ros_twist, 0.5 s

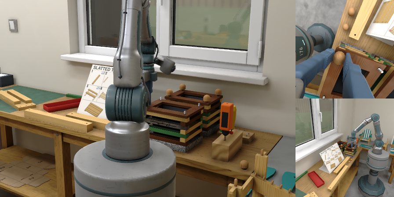R 452 26 186, -1 -1 -100, 96 -27 0, 29. Base. Camera -1130 -325 647, 94 21 -27, 22 -98 0

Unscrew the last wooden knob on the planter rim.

twist: {linear: {x: -0.009, y: 0.028, z: 0.002}, angular: {x: 0.01, y: 0.00, z: 2.13}}
gripper: {position: 0.019}
cmd_vel: {linear: {x: 0.000, y: 0.000}, angular: {z: 0.000}}
